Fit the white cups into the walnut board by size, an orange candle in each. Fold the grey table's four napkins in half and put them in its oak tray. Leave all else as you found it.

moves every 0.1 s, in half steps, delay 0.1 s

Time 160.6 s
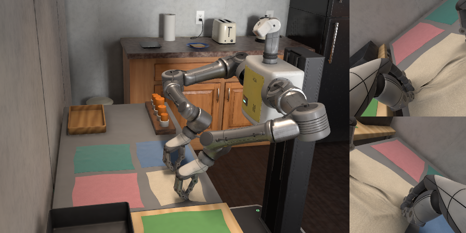C522 R502712616500600500403500478000t519549631i525558635m506555634r489554631e498646703 L514712568499600500597501523000t518454632i524440635m506442633r489443632e608623537

R500476502t498492503i500500501m500502501r500499500 L500476502t501487495i498510496m500502499r500502500
R500478502t499496503i500496500m500498501r500498500 L502478502t501487495i498511496m500503499
R502482502i500497500m500499502r500502500 L502482502t501487495
R502486502t500502501m500499501 L500486502t501487495
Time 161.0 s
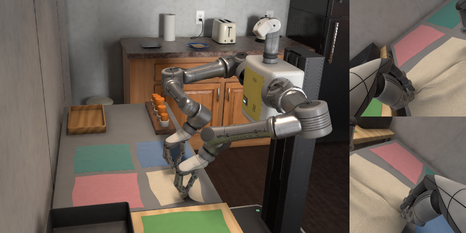C522 R502708616500600500403500478000t517544634i525556636m506555635r489552631e498643703 L514708568499600500597501523000t518453632i525441635m506442634r489445632e609621537

Rt500506498i499495498m500499499 Lt501486495
R500496502t501513495i498491497m500496498 Lt501486495m500503499r500501500
Rt501509497i498493498m500497499 Lt501486494
Rt500503499i499497499m500499500 Lt501486494i497512496m500504499
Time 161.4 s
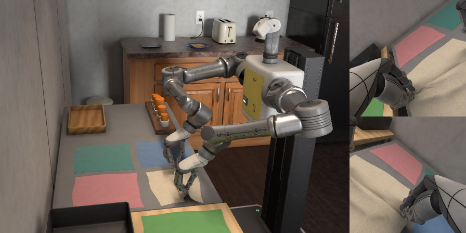C522 R502706616500600500403500478000t518546634i526555636m506554635r489555631e498642703 L514707568499600500597500523000t518453633i526441635m506442634r489445632e610621537

Rt500501500i499498499m500501500r500501500 Lt501487495i497511496m500503499
Rt499493501i501510502m500509501r500510501 Lt499499499i499500499m500494501r500491501
Rt497480500i501520501m501524502r500522501 Lt496518501i500484500m500485501r500477501
Rt496474500i500524500m500525501r500525500 Lt495528502i500479500m500481501r500474500
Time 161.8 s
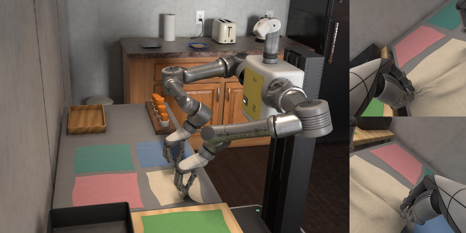C522 R502706616500600500403500478000t517544634i526557636m506556635r489558631e498642703 L514707568499600500597501523000t518454633i525440636m506442634r489444632e610621537

Ri499518499m500516499r500517499 Lt496527501i500478500m500480500r500483499
Ri499511498m500509498r500509499 Lt498514500i500488500r500490499
Ri499505499r500504500
Rm500503500
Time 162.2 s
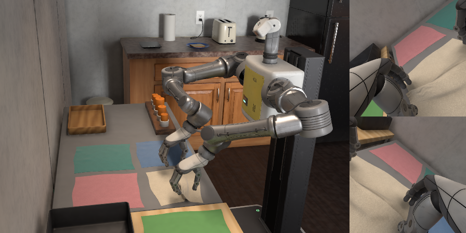C522 R502706616500600500403500478047t513519634i525582636m507582635r489583631e498642703 L514707568499600500597500523048t513481634i525417635m506418635r489418632e610621537

Rr500501500
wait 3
L502490502t500502500i500499500m500498500r500498500
L502482502t499505500i500495500m500495500r500495500
L509474504t499508500i500492500m500491500r500491500
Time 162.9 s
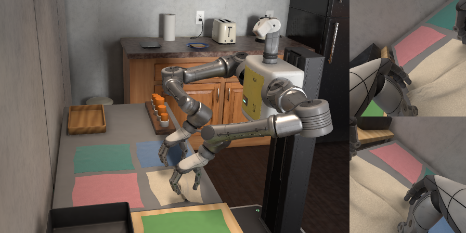C522 R502706616500600500403500478050t513518634i525584635m507584635r489584631e498642703 L514706568499600500597500523051t513483634i525416636m506416635r489415632e610620537

L520472507500500498500t498510500i500490500m500490500r500490500
L536480507499500496500t498510500i500490500m500490501r500490500
L551492511501500496500
L557500512501500496500m500496500
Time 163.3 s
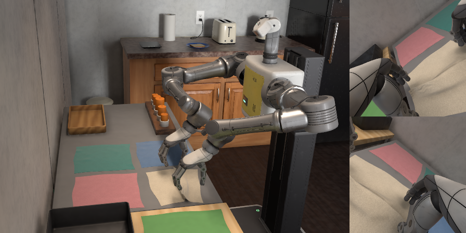C522 R502706616500600500403500478050t513518634i525584635m507584635r489584631e498642703 L519701569501600500597499523075t511494634i525403636m506403636r489403632e614617538

L559502511501500496500
L557502512501500496500
L555504512501500496500
L541516511
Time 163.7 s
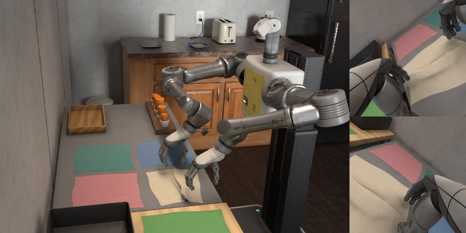C522 R502706616500600500403500478050t513518634i525584635m507584635r489584631e498642703 L531702571504600501597496523079t511496634i525402636m506401635r489401632e622612539

L524528508
L511528504
L504518501
L502508502
